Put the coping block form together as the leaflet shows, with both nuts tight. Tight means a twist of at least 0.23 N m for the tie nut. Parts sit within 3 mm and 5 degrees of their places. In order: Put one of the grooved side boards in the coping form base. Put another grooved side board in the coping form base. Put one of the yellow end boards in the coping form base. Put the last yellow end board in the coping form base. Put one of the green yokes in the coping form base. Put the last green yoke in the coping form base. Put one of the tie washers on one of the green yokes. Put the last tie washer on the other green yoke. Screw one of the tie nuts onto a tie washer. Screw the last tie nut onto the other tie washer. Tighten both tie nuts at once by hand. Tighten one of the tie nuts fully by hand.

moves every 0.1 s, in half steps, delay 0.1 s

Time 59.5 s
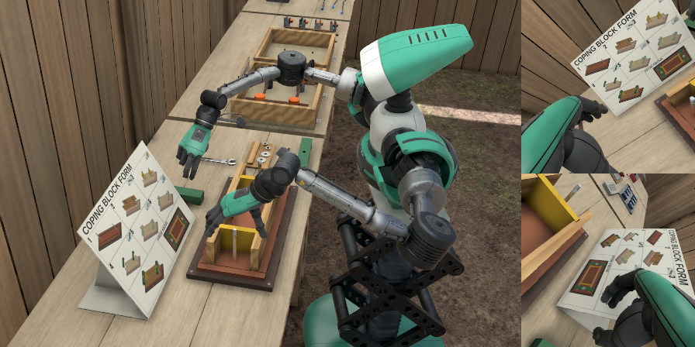C534 R448744620474596506478500403035t515522625i524571625m507571626r490540566l479539560e527698694 L490715511500600500598500480096t515512623i521394624m504394625r487393622l472396602e590696484

R433546576500504493500
R451554559499504495500
R473550533
R490540513
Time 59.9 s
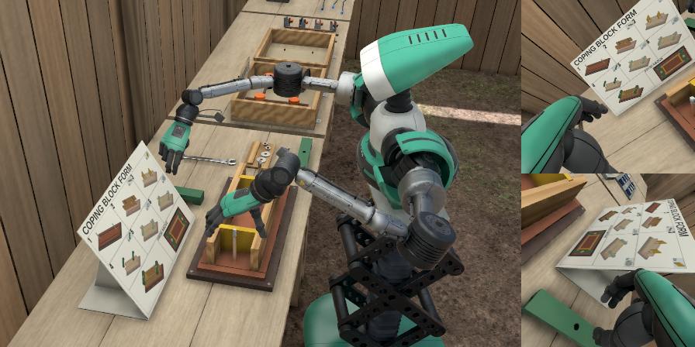C534 R436752634480598505475499403035t515522625i524571625m507571626r490540566l479539560e525704690 L490715511500600500598500480096t515512623i521394624m504394625r487393622l472396602e590696484

R496520502e499502495
R500506500
hold
hold
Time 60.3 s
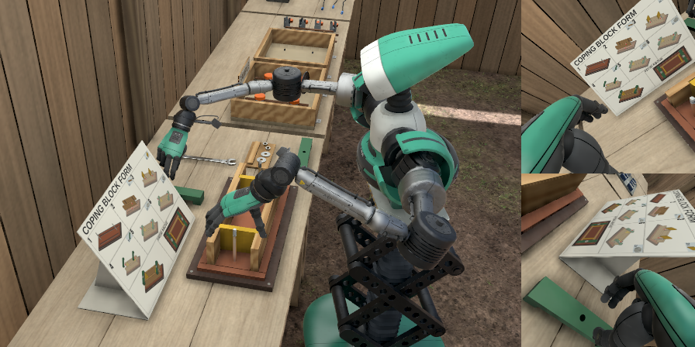C534 R435758635480598505475500403035t515522625i524571625m507571626r490540566l479539560e524706688 L490715511500600500598500480096t515512623i521394624m504394625r487393622l472396602e590696484

Rt500498499i500502500m500503499
Rt500493499i500508500m500508499
Rt500489500i500512500m500512500
hold
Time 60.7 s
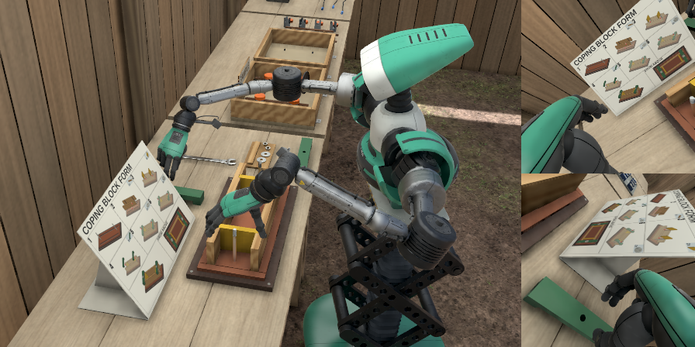C534 R435758635480598505475500403047t515516624i524578625m507578625r490540566l479539560e524706688 L490715511500600500598500480096t515512623i521394624m504394625r487393622l472396602e590696484

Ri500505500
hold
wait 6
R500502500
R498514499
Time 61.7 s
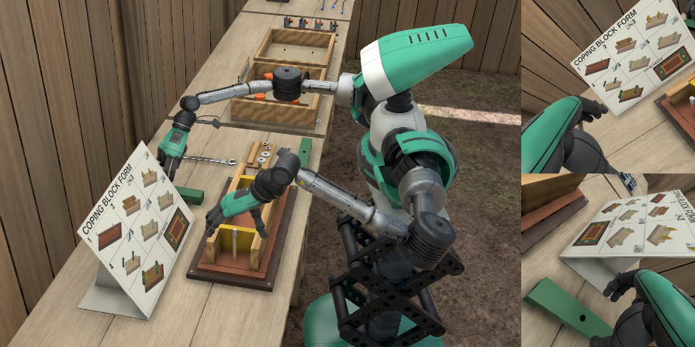C534 R435758635480598505475500403058t515511625i524583625m507583625r490540566l479539560e524706688 L490715511500600500598500480096t515512623i521394624m504394625r487393622l472396602e590696484

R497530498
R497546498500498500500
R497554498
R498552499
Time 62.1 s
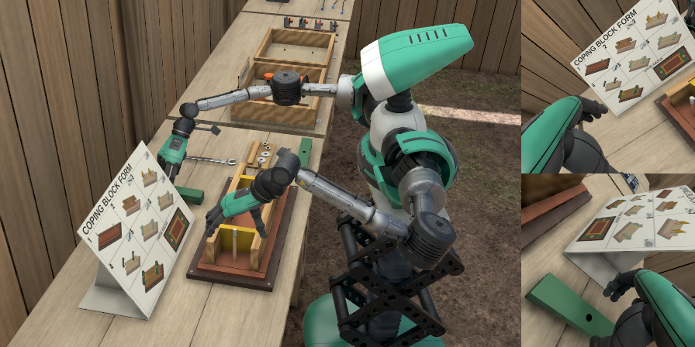C534 R434765635480598505476500403058t515511625i524583625m507583625r490540566l479539560e524709686 L490715511500600500598500480096t515512623i521394624m504394625r487393622l472396602e590696484

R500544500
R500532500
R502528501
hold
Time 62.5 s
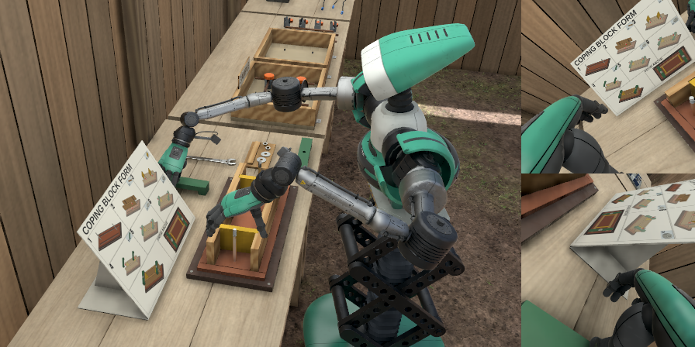C534 R434772634479598505476500403060t512509624i524583625m507583625r490540566l479539560e524714683 L491715511499600500598501480096t515512623i521394624m504394625r487393622l472396602e590696484

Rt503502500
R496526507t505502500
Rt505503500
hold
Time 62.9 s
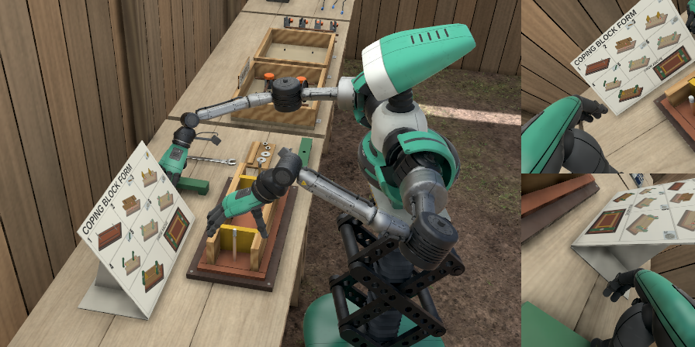C534 R434772634479598507475501403060t513509623i524583625m507583625r490540566l479539560e524713683 L491715511499600500598501480096t515512623i521394624m504394625r487393622l472396602e590696484

R500522504t505504501
R500504504
R500482504t506504502
R499454502e500474516
R500432500497500501500t500500501
